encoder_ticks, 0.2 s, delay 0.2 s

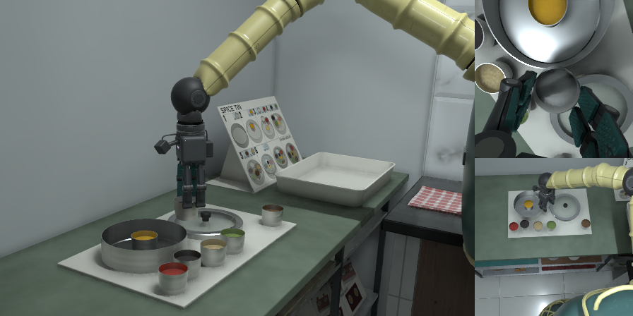R joints 122 3 38 90 136 50 13, 765 68 126, -2 -1 -100, 65 -76 -1, 56. Torso joints 712. Base. Camera 207 1082 498, 39 -89 -23, -91 -41 4
3440,2077,2476,3075,3593,2616,2196,56,712,0,0,2048

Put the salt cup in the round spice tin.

3376,1994,2496,2895,3635,2683,2262,50,711,0,0,2048
